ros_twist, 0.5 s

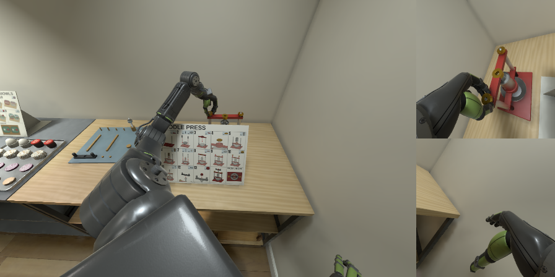R 367 -134 72, 58 0 -81, 81 -1 58, 96, tips 15 -12 123, 21 106 124, 4 106 125, -13 107 122, -28 104 102. L 487 569 237, -1 0 -100, -100 -6 1, 20, tips 18 -31 124, 23 -65 125, 6 -67 125, -10 -40 64, -21 -39 57. Base. Head 51 43. Camera 73 67 646, 46 57 -68, 78 -63 0

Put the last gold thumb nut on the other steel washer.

right_twist: {linear: {x: 0.002, y: 0.000, z: -0.001}, angular: {x: 0.00, y: 0.00, z: 0.00}}
right_gripper: {position: 0.096}
right_thumb: {thumb_x: 0.000, thumb_y: 0.000, thumb_z: 0.000}
right_index: {index_x: 0.000, index_y: 0.000, index_z: 0.000}
right_middle: {middle_x: 0.000, middle_y: 0.000, middle_z: 0.000}
right_ring: {ring_x: 0.000, ring_y: 0.000, ring_z: 0.000}
right_little: {little_x: 0.000, little_y: 0.000, little_z: 0.000}
left_twist: {linear: {x: 0.001, y: 0.001, z: -0.001}, angular: {x: 0.00, y: 0.00, z: -0.05}}
left_gripper: {position: 0.030}
left_thumb: {thumb_x: -0.002, thumb_y: 0.035, thumb_z: 0.009}
left_index: {index_x: 0.002, index_y: -0.018, index_z: 0.005}
left_middle: {middle_x: 0.000, middle_y: -0.017, middle_z: 0.005}
left_ring: {ring_x: 0.000, ring_y: 0.000, ring_z: 0.004}
left_little: {little_x: -0.001, little_y: 0.000, little_z: 0.003}
cmd_vel: {linear: {x: 0.000, y: 0.000}, angular: {z: 0.000}}
head: {pan: 0.00, tilt: 0.00}
